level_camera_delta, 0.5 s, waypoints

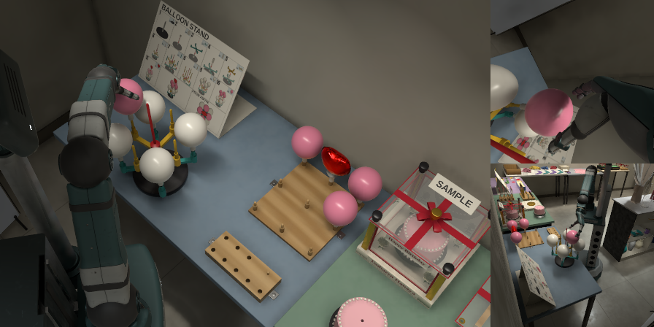R -338 1227 1138, 42 82 40, -70 1 71, 96, tips 15 -12 123, 21 106 124, 4 106 125. Base. Camera 1597, 1 82 58, 100 -1 0

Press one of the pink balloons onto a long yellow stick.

R501532501501501501500t500500500i500500500m500501500 B500500500
